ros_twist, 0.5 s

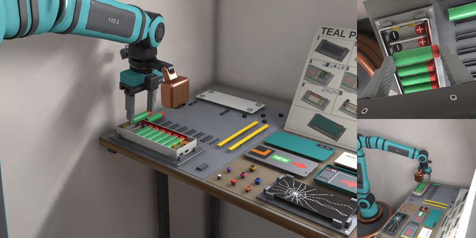R 645 -157 875, 7 10 -99, 81 -58 0, 64. Camera -405 -367 1337, 90 10 -41, 10 -100 -2

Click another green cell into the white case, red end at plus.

twist: {linear: {x: -0.004, y: 0.008, z: -0.009}, angular: {x: 0.00, y: 0.00, z: 0.00}}
gripper: {position: 0.055}
